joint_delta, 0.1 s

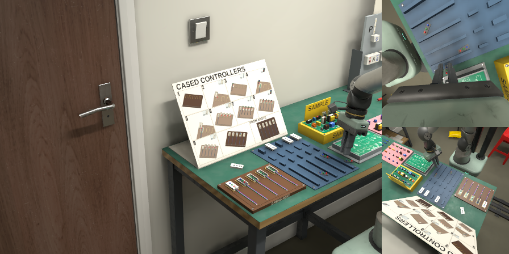R joints 32 -6 8 129 13 64 -102, 328 -82 47, -2 22 -98, 94 -32 -9, 11. Torso joints 283. Camera -548 1130 857, 74 -50 -45, -56 -83 -2

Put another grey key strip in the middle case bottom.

R515505483506503488509500
